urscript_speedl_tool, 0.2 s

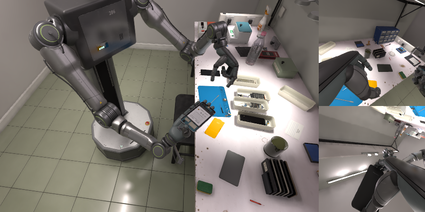R 153 558 411, 26 -96 -9, 71 13 69, 114, tips 18 -26 140, 25 137 141, 5 137 142, -15 136 138, -33 127 119. L 297 589 645, -36 73 -58, -92 -18 35, 41, tips 18 -15 148, 17 -96 149, 8 -52 88, -11 -47 79, -25 -46 71. Camera 1658, -1 77 64, 100 1 0

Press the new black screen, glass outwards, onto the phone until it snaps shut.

speedl(in_tool([0.000, 0.000, 0.000, 0.00, 0.00, 0.00]), a=5) # right
rq_move(0) # right
set_thumb([0.000, 0.000, 0.000]) # right
set_index([0.000, 0.000, 0.000]) # right
set_middle([0.000, 0.000, 0.000]) # right
set_ring([0.000, 0.000, 0.000]) # right
set_little([0.000, 0.000, 0.000]) # right
speedl(in_tool([-0.203, 0.012, -0.036, 0.49, 0.04, -0.53]), a=5) # left
rq_move(164) # left
set_thumb([0.000, 0.000, 0.000]) # left
set_index([0.000, 0.000, 0.000]) # left
set_middle([0.000, 0.000, 0.000]) # left
set_ring([0.000, 0.000, 0.000]) # left
set_little([0.000, 0.000, 0.000]) # left
